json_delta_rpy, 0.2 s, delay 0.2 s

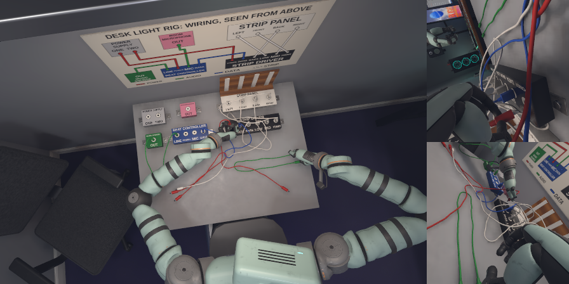R 421 -244 91, 0 0 -100, 71 71 0, 11, tips 15 23 91, 15 56 92, 5 37 62. L 611 -6 73, 83 -23 -50, 27 96 0, 2, tips 14 -28 90, 15 -46 92, 6 -38 53. Base. Camera 358 86 1150, 17 -1 -99, -15 -99 -2

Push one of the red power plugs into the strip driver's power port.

{"left": {"position": {"x": -1.3, "y": -1.6, "z": -5.1}, "rotation": {"roll": -1.0, "pitch": -0.3, "yaw": 0.5}, "grip": 0.00}}
